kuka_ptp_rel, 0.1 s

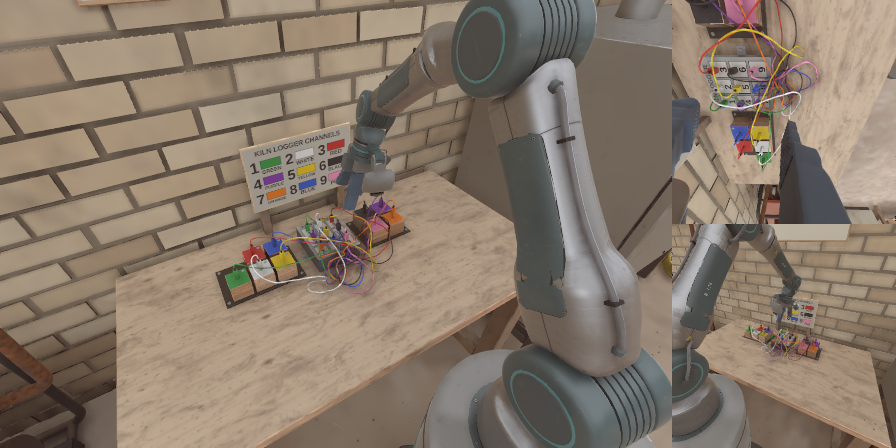R joints 12 31 94 19 57 -92, 604 -56 262, 5 27 -96, -94 35 5, 90. Torso joints 283. Base. Camera 45 324 760, 66 -40 -64, -54 -84 -3

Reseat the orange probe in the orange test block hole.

PTP_REL {A1 0.45, A2 0.13, A3 -0.62, A4 -0.73, A5 0.25, A6 -0.49}
GRIP(49.6)
